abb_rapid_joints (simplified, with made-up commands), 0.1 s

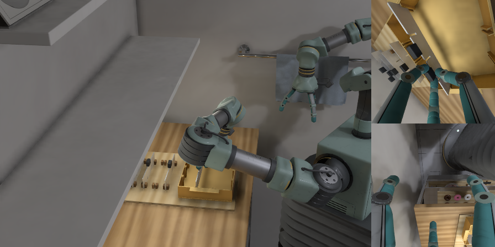R joints -18 144 27 121 -67 77 111, 370 -259 1021, 0 0 -100, 0 100 0, 142, tips 0 -82 147, 71 41 147, -71 41 147. L joints 117 40 -105 122 -128 107 -102, 485 208 962, 37 18 -91, -77 -50 -41, 20, tips 0 13 146, 19 -8 153, -18 -7 152. Torso joints 251. Base. Camera -451 1290 1911, 60 -64 -48, -74 -67 -3
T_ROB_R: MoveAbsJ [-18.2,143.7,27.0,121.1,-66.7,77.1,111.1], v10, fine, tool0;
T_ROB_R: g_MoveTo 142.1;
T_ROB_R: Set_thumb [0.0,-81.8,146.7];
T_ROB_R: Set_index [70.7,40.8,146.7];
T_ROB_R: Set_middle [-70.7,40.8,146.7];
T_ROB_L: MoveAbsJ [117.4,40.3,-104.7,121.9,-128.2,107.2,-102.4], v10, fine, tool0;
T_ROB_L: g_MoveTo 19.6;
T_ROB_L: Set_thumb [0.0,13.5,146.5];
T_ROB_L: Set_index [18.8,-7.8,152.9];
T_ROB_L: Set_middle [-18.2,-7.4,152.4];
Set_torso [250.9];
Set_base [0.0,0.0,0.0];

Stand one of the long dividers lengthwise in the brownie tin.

T_ROB_L: MoveAbsJ [115.0,40.5,-105.7,123.1,-130.5,105.8,-100.0], v150, fine, tool0;
T_ROB_L: g_MoveTo 4.8;
T_ROB_L: Set_thumb [0.0,13.3,146.4];
T_ROB_L: Set_index [3.8,-5.9,148.3];
T_ROB_L: Set_middle [-3.8,-4.7,147.7];
Set_base [0.0,-0.1,0.0];
